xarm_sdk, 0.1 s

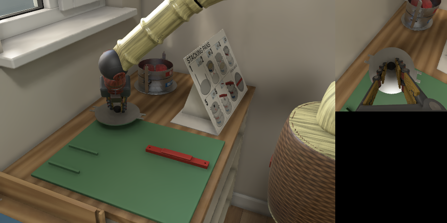R 738 139 88, 39 -47 -79, -78 -62 -1, 26. Base. Camera 119 877 626, 42 -75 -51, -87 -50 2
arm.set_servo_cartesian([738.3, 138.8, 88.4, -179.1, -37.4, -52.0])
arm.set_gripper_position(166)
base.move(0.0, 0.0, 0.0)

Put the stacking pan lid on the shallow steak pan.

arm.set_servo_cartesian([762.3, 103.1, 117.5, -178.9, -39.8, -43.6])
arm.set_gripper_position(0)
